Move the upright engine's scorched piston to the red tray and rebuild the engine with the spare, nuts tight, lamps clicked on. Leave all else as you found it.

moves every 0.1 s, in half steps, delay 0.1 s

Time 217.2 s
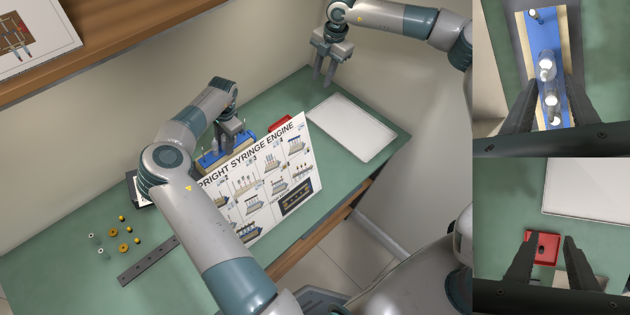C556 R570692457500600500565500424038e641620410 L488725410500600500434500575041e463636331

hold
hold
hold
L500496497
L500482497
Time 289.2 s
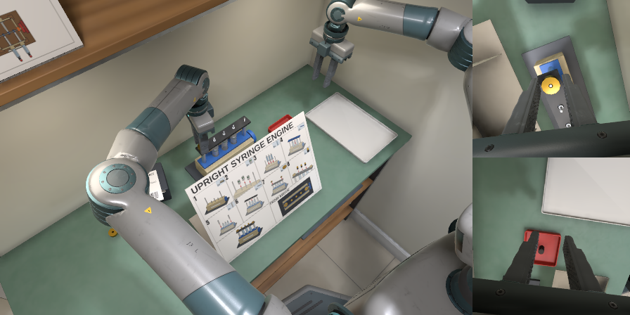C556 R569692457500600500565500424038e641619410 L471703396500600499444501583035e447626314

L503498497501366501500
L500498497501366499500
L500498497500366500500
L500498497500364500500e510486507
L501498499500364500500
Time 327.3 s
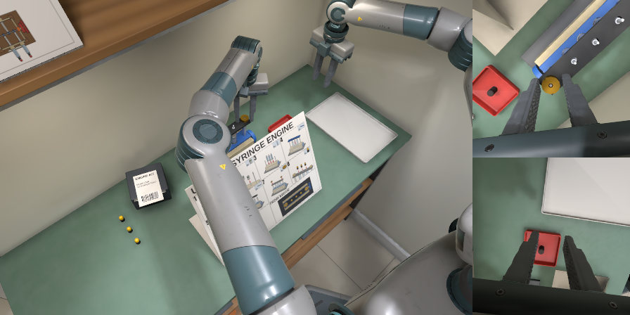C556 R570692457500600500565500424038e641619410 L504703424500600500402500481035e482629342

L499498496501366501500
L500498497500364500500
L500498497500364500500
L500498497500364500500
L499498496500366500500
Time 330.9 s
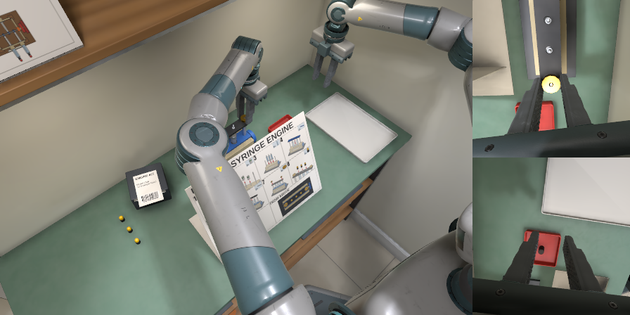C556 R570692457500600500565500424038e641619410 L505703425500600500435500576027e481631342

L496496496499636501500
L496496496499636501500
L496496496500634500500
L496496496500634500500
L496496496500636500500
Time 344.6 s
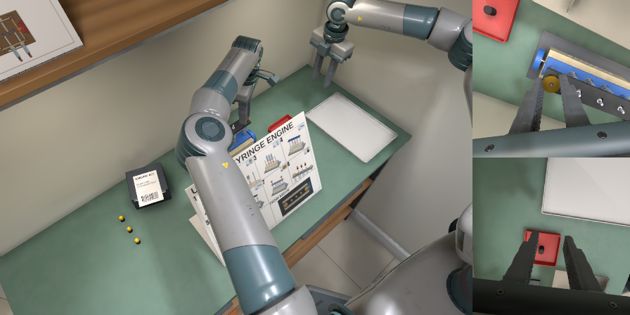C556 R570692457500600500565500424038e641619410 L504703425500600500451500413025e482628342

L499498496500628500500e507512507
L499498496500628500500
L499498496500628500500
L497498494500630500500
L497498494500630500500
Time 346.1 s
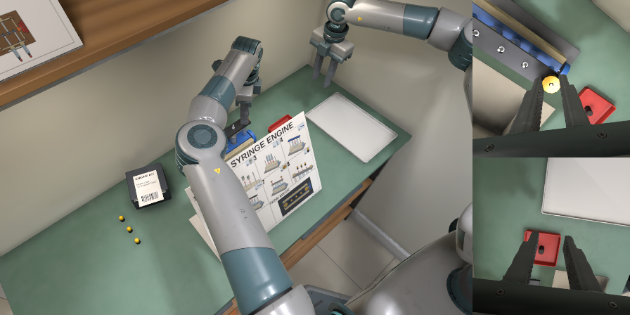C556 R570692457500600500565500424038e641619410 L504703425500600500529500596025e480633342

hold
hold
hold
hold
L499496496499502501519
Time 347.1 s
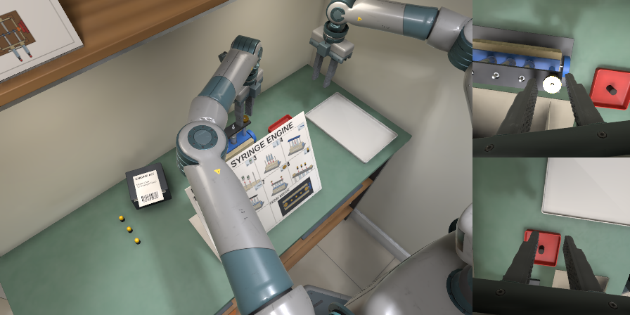C556 R569692457500600500565500424038e641619410 L504703424500600500556500583044e481634342

L499464496
L493448490501496499500
L483444483501492499488
L463456469500486500500
L442476454500480500500e446482469
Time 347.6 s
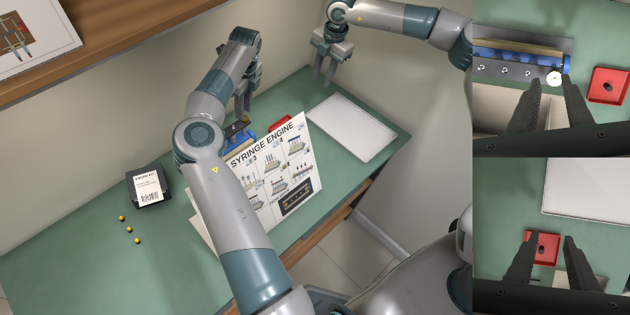C556 R570692457500600500565500424038e641619410 L502695423500600500553500585032e480629341

L421492438500472500500e422486451
L402498425500466500500
L394500417499462499500
L391500414499460499500
L392500416499460499500
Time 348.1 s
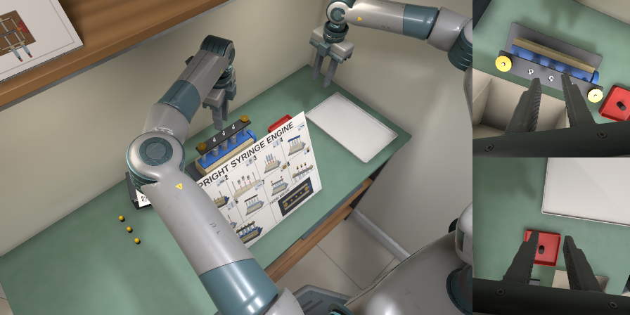C556 R569692457500600500565500424038e641619410 L484693409500600500532500595032e462626329

L392502416500460500500
L391502417500460500500
L389504416500460500500
L391510417499460499500
L394520417499460499500e446510421
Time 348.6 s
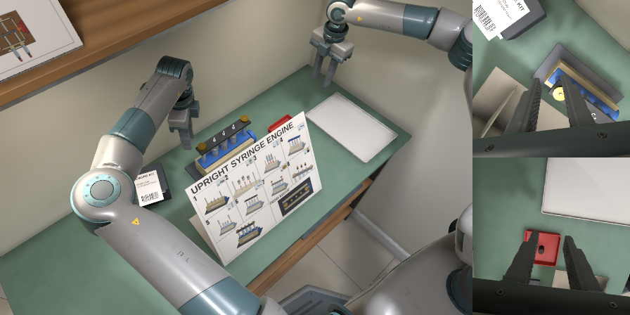C556 R570692457500600500565500424038e641619410 L459694392500600501502499600032e443626309

L396534420497460500500
L398542421499460501500
L401548421500460500500
L401550421500460500500
L399548423500460500500
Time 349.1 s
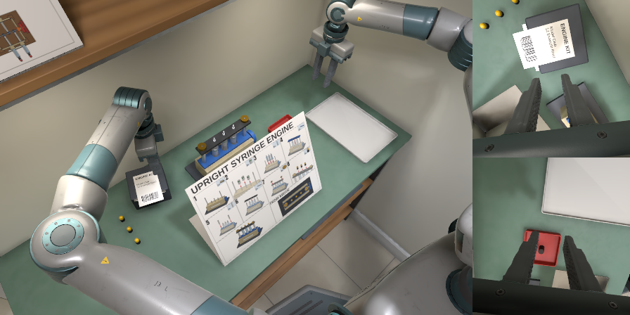C556 R569692457500600500565500424038e641619410 L437703375500600500472500596032e431629291

L399548423499460501500
L401550424500460500500
L402550425500462500500e481522442
L413552431500468500500e486522452
L429556444500474503500
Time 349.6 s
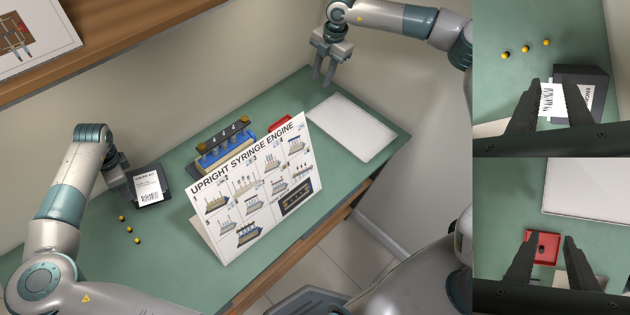C556 R569692457500600500565500424038e641619410 L415714358501600500445500583032e425636275

L453570462500482503500
L473582479499486501500
L489578489500492500500
L496562496
L500534497
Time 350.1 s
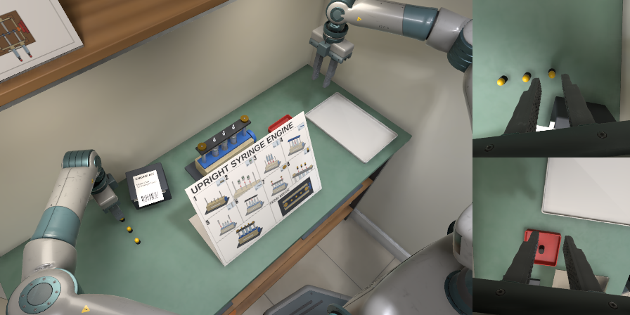C556 R569692457500600500565500424038e641620410 L406730352501600500435501576032e423643270

L503514497
hold
hold
hold
hold
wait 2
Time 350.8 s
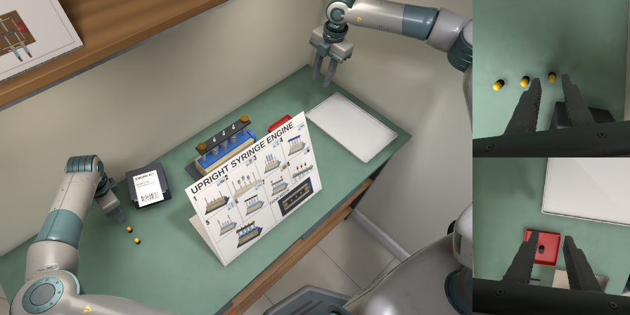C556 R569692457500600500565500424038e641620410 L406733351500600500435500576032e423645270

L503496500
L504496501
hold
hold
L503498500
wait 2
L501506499
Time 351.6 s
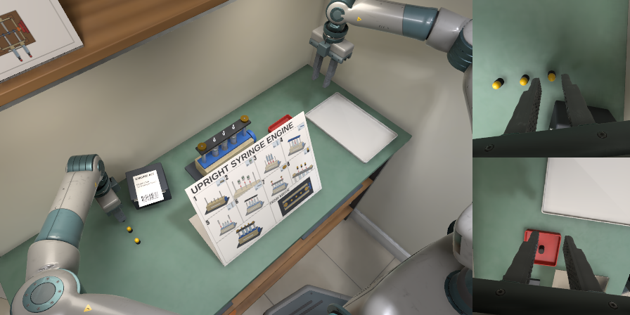C556 R569692457500600500565500424038e641620410 L406733352500600500435500576032e423645270

L501516499
L501532499
L501542499
L501542499
L503530500
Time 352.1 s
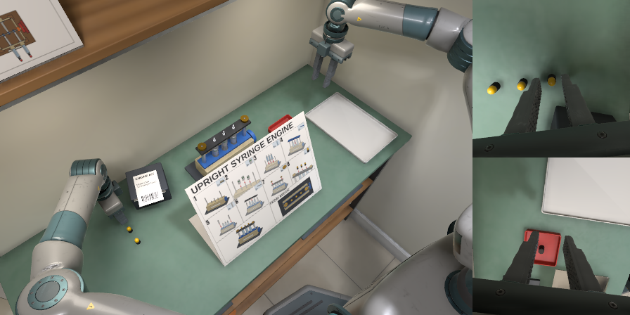C556 R569692457500600500565500424038e641620410 L406740352500600500435500576032e424648272

L503516500
hold
hold
L501498499500500500468
hold
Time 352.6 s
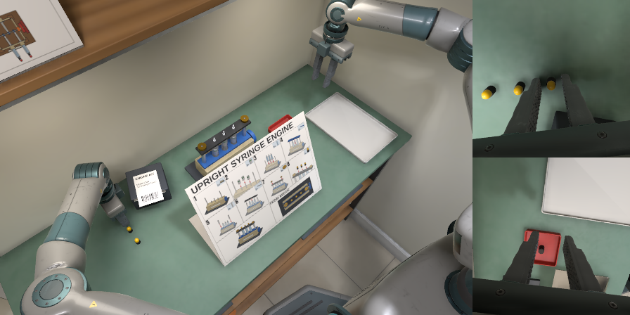C556 R569692457500600500565500424038e641620410 L406743352500600500435500576023e424650272

hold
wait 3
L501482499
L501462499
L501428499
L504402499
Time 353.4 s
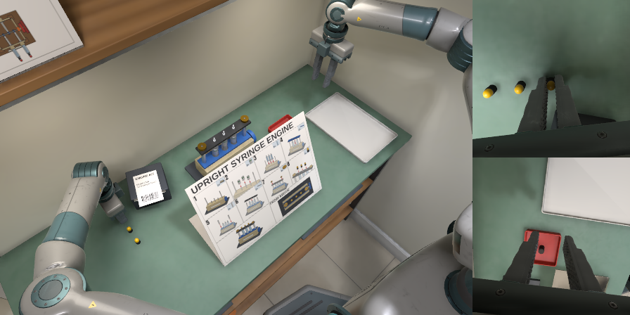C556 R569692457500600500565500424038e641620410 L406740352500600500435500576013e424649272

L508390503e500450503
L517394508e503452508
L537410522e507456521
L555426535
L575438552
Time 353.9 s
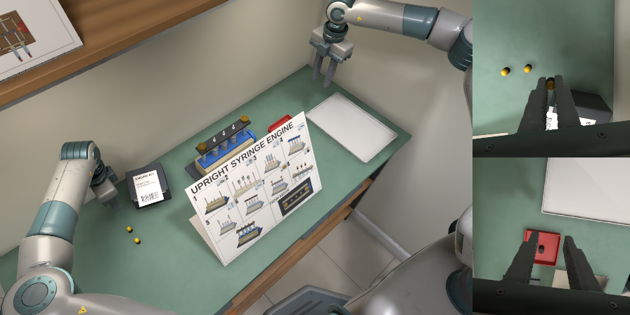C556 R569692457500600500565500424038e641619410 L409719354500600500435500576013e423639270

L588444562
L595446566
L596446567
L596446567
L599448567
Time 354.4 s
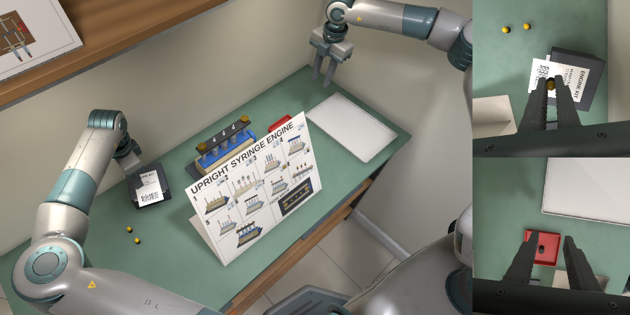C556 R569692457500600500565500424038e641619410 L427707367500600500435500576013e427632282

L599448567e540470579
L599448567e544468578
L599454567
L601462569
L602474573
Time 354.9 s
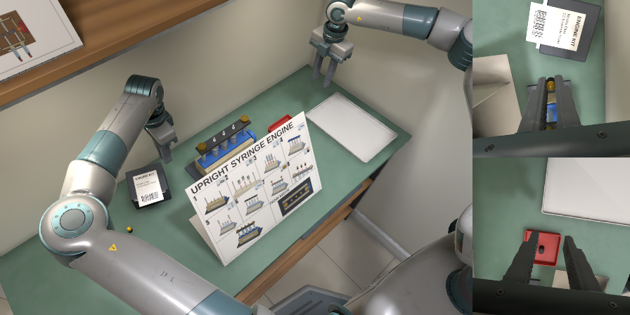C556 R569692457500600500565500424038e641619410 L450695384500600500435500576013e438625301

L605484573
L605492573
L605496573
L605498573
L604498572
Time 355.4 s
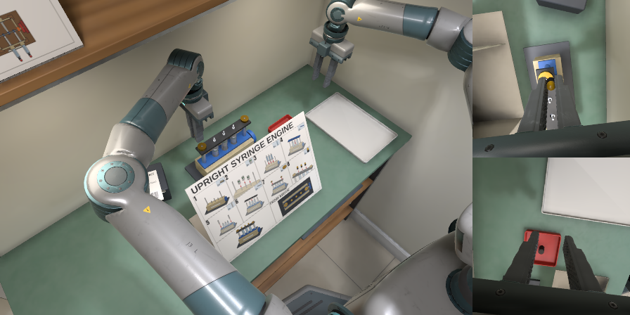C556 R569692457500600500565500424038e641619410 L473693401500600499435501576013e453624320

L602498570
L596498567
L578500552
L555498535
L528498517
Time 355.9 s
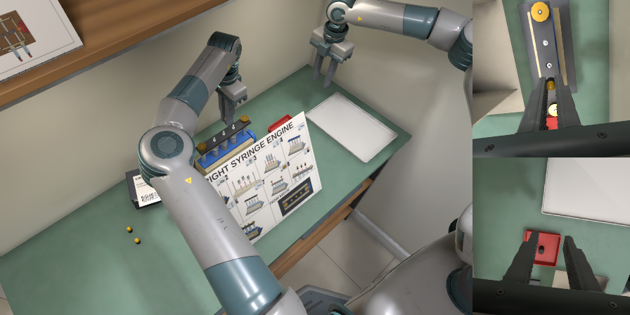C556 R570692457500600500565500424038e641619410 L493693415500600499435501576013e469625334

L511498506503500500500
hold
hold
hold
hold
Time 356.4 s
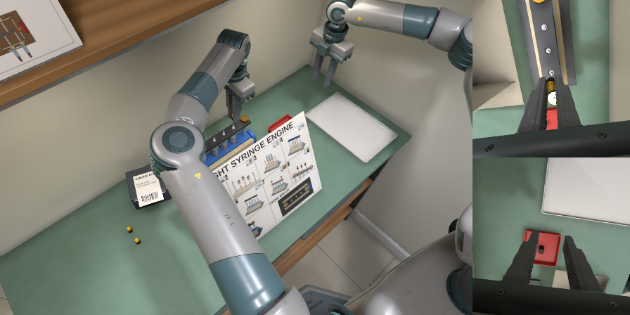C556 R569692457500600500565500424038e641619410 L496693417500600500435500576013e471625335

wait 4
L499498496
L496498496
hold
hold
hold
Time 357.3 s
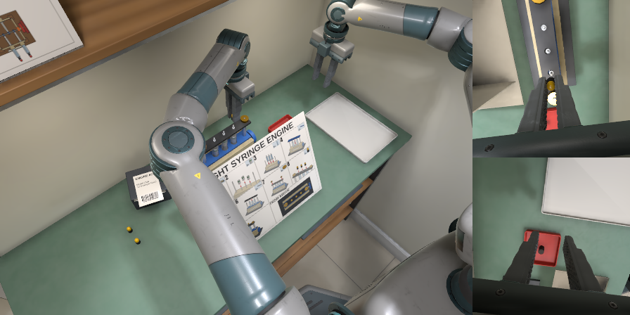C556 R570692457500600500565500424038e641619410 L495693417500600500435500576013e470625335

hold
L499510496e507504507
L499524496
L499534496
L499536496
L500526497500500500500
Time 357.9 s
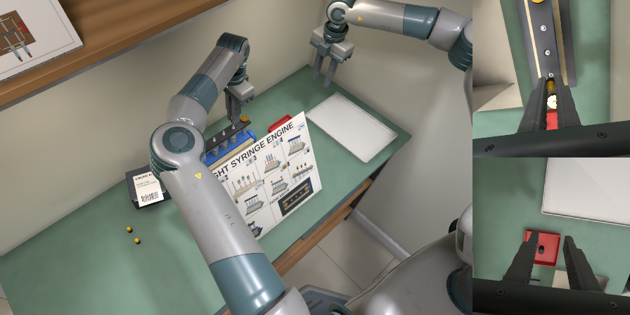C556 R570692457500600500565500424038e641619410 L495697417500600500435500576013e470627335

L501518496
L501518496
L500522494
L499518496
hold
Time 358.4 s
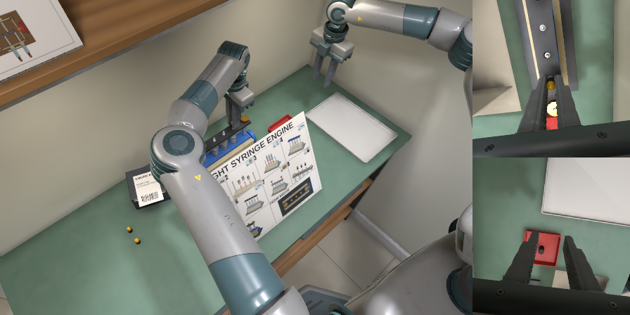C556 R570692457500600500565500424038e641619410 L495703417500600500435500576013e470630335

hold
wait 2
L500506497
L500512497
L500518497
L499522496
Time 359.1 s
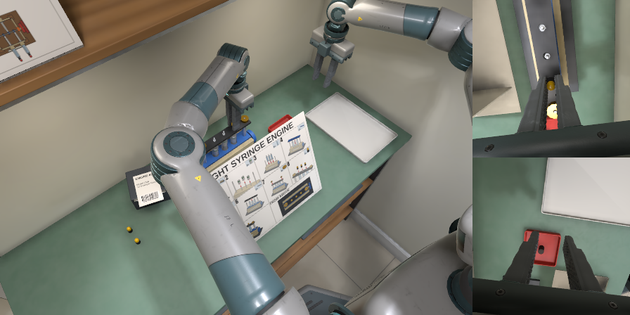C556 R570692457500600500565500424038e641619410 L495703417500600500435500576013e470630335

hold
L499520496
L499514496
L499508496
L499500496
L499494496
L499492496
